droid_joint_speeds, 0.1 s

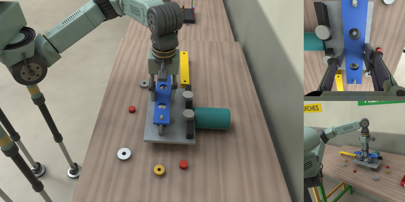R joints -43 110 74 98 67 101 30, 696 -86 143, 0 0 -100, -100 0 0, 46. Torso joints 602. Base. Camera 708 -646 670, -6 70 -71, 100 7 -1

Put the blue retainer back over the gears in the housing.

[-0.03, -0.14, 0.14, 0.17, 0.15, -0.16, -0.06, 0.66, 0.001, 0.000, 0.000, 0.00]
